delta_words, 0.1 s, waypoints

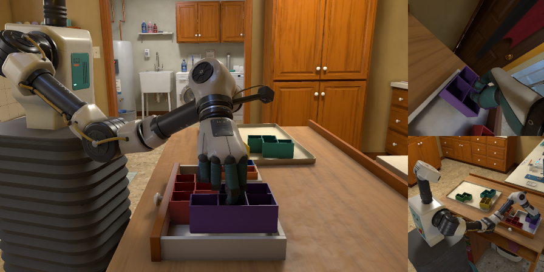R 44 238 496, 1 100 -7, 13 -7 -99, 0, tips 17 42 124, 22 54 125, 8 52 125, -10 40 61, -20 38 55. Base. Camera 314, 0 25 97, 100 1 0

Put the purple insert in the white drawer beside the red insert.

R right 1 down 7 tipaway 0t501528486i498486494m497486492r500500500l500501501 B500500499
